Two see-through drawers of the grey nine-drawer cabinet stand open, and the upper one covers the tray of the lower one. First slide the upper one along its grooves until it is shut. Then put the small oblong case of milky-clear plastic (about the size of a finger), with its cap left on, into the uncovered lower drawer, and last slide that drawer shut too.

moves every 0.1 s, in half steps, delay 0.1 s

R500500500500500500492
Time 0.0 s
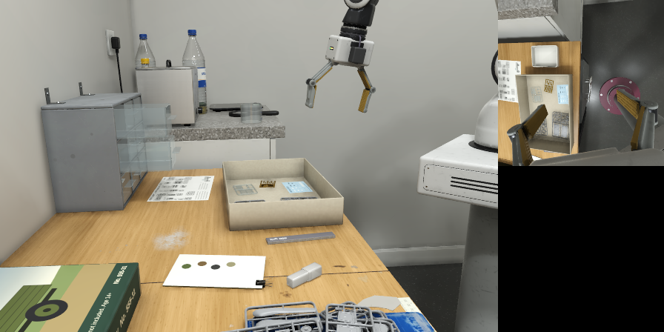C514 R558535514484598509595513529144

R489498497500504503500
R473496489497512506478
R449494482497520511500
R430492473494530517479
R417490468492536524500
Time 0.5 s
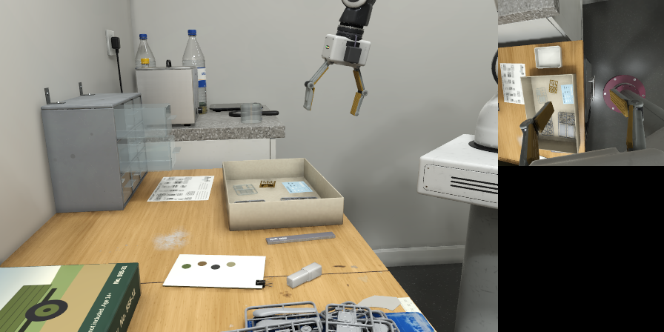C514 R553535513481598509596517522118

R409490465489540527484
R406490465487542529500
R406490465484542529485
R406488465481542526500
R406488465478540524485
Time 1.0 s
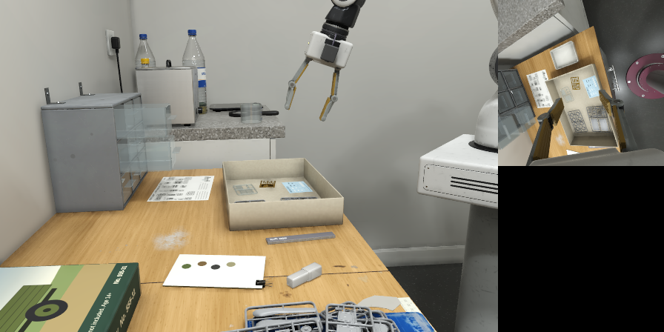C514 R536533506467594509594534493080

R405488467475540521500
R406488465473542518485
R403488465470542512500
R403488465469542508485
R402488467469542505500
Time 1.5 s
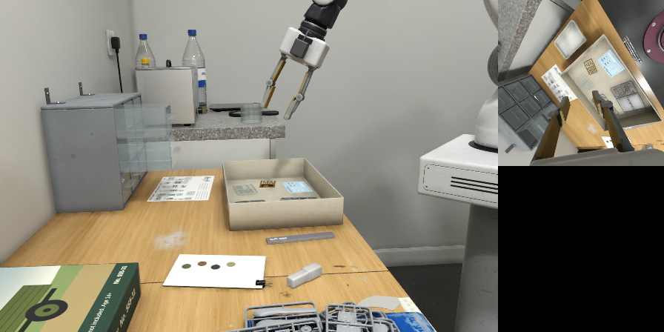C514 R517530499458591504583540461048

R403488465469542502486
R403488468467542501500
R403488468469542499489
R404490470469542499500
R403492468469542499493
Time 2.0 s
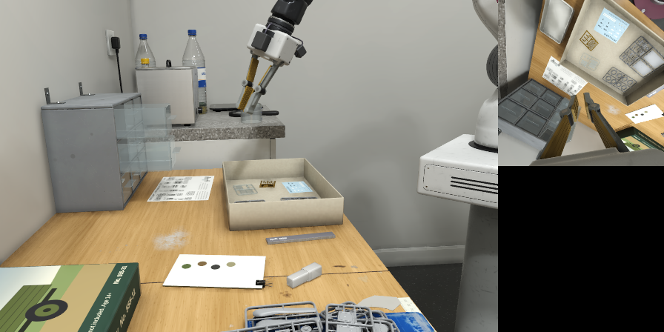C514 R498528492458591497567529431015

R404494472470542501500
R404494475469542502494
R407496478470542504500
R410500481470540504500
R420502485473536504500
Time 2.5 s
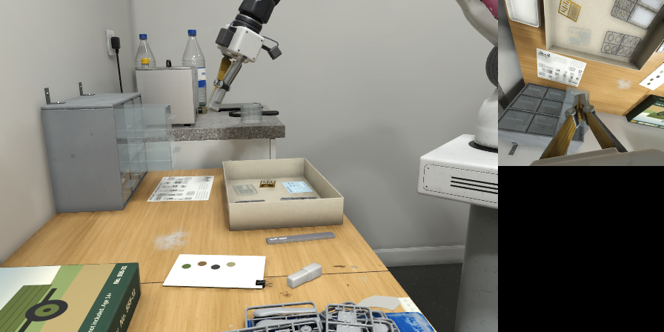C514 R479527487457590491544512411000

R432504490477530502500
R452502493483522502500
R470502498
R486500500494506503500
hold
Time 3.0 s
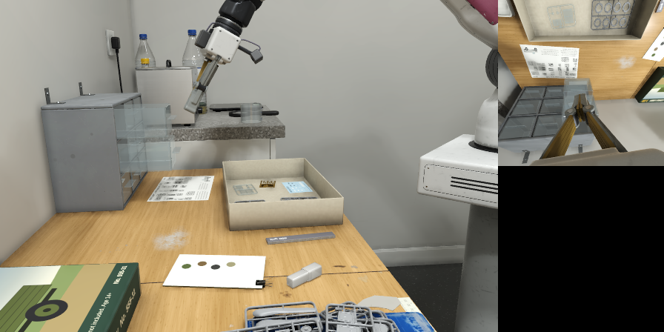C514 R468527485454588487528500404000

hold
hold
R477500499500504500500
R455500499501508501500
R429500496500512503500
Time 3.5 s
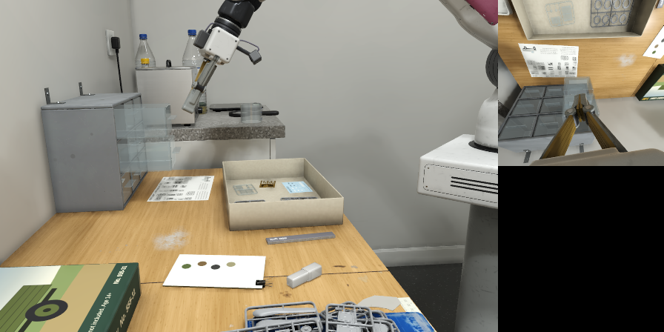C514 R466527485453587487526500404000

R415498495500514503500
R403498494498516504500
R395500495500518506500
R391500493500520508500
R394500493498520510500
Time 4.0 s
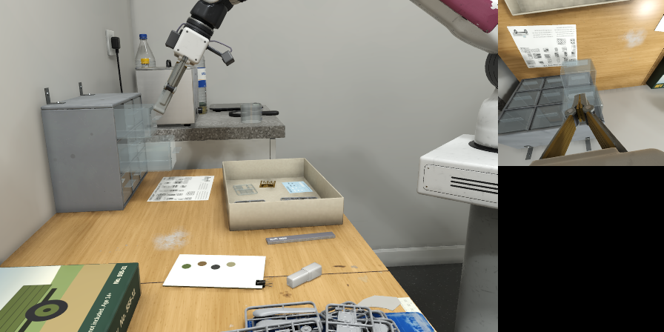C514 R449527484451587492516500401000

R411500494498518510500
R431500497500514508500
R455500496
R473500498
R486500500500502503500
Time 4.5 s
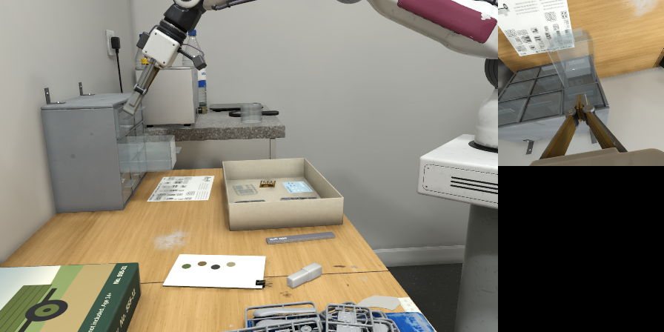C514 R434527483446584497506500400000

hold
hold
hold
hold
R517498500496506498500
R534494501490512498500
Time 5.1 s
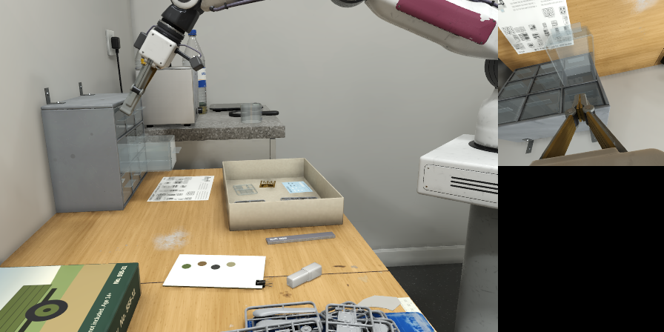C514 R433527483445584497506500400000

R559490499482520495500
R579490493476526492510
R594492479472530488507
R601496464469532485509
R605502444468532481500
